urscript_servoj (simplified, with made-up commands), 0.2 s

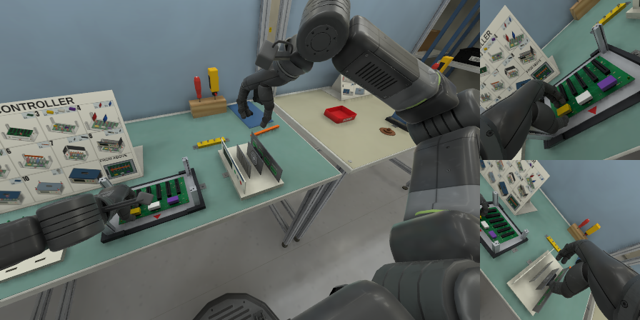R joints 106 60 -70 116 87 -85 37, 442 -220 271, 0 0 -100, 94 34 0, 46, tips 15 16 124, 24 77 125, 6 78 125, -10 40 66, -21 40 60. L joints 84 49 -92 130 37 -82 86, 443 148 44, 9 0 -100, -100 -1 -9, 23, tips 15 -28 124, 24 -65 125, 6 -66 125, -10 -40 66, -21 -39 59. Torso joints 270. Base. Camera 99 -33 503, 65 -29 -70, -38 -92 2
right: servoj([1.8575, 1.0553, -1.2286, 2.0206, 1.5247, -1.4836, 0.6420])
right: rq_move(133)
right: set_thumb([0.015, 0.016, 0.124])
right: set_index([0.024, 0.077, 0.125])
right: set_middle([0.006, 0.078, 0.125])
right: set_ring([-0.010, 0.040, 0.066])
right: set_little([-0.021, 0.040, 0.060])
left: servoj([1.4650, 0.8572, -1.6081, 2.2624, 0.6486, -1.4280, 1.4948])
left: rq_move(194)
left: set_thumb([0.015, -0.028, 0.124])
left: set_index([0.024, -0.065, 0.125])
left: set_middle([0.006, -0.066, 0.125])
left: set_ring([-0.010, -0.040, 0.066])
left: set_little([-0.021, -0.039, 0.059])
set_torso([0.270])
set_base([0.000, 0.000, 0.0000])

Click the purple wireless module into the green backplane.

right: rq_move(134)
right: set_thumb([0.015, 0.017, 0.124])
left: servoj([1.4595, 0.8582, -1.6109, 2.2611, 0.6401, -1.4246, 1.4966])
left: set_thumb([0.015, -0.027, 0.124])
left: set_middle([0.006, -0.065, 0.125])
left: set_ring([-0.010, -0.041, 0.065])
set_base([0.000, 0.000, -0.0002])
